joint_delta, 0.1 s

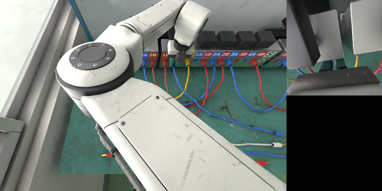R joints -50 81 101 84 -78 -73 144, 862 50 83, 11 0 -99, 0 -100 0, 15. Torso joints 587. Base. Head 0 67. Camera 500 195 542, 39 0 -92, 0 -100 0

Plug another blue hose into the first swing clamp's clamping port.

R500499499500498497500512 B500500500
